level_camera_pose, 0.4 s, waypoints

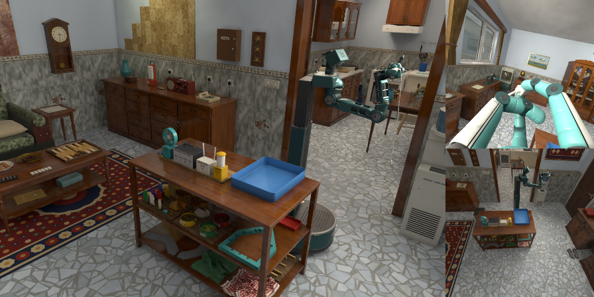R 1007 274 1890, -40 -25 -88, -91 25 34, 20, tips 0 30 107, 11 6 149, -11 6 150. Base. Camera 1040, 1 39 92, 100 -3 0
R752568723460475412409525534020t500500500i500500500m500500500 B500500500

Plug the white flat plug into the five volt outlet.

R752569722460475412409525534023i477486482m524486482 B550498450
